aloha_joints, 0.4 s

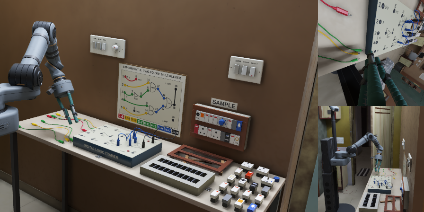R joints 16 -47 50 97 -49 71 -12, 521 -7 106, -11 -55 -83, 71 -63 32, 25. Torso joints 773. Base. Camera -688 -1132 682, 84 46 -28, 49 -87 7
[0.285, -0.814, 0.875, 1.700, -0.848, 1.235, -0.209, 0.20, 0.773, 0.000, 0.000, 0.000]

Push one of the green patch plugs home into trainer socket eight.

[0.128, -0.757, 1.072, 1.540, -0.882, 1.311, -0.253, 0.20, 0.773, 0.000, 0.000, 0.000]
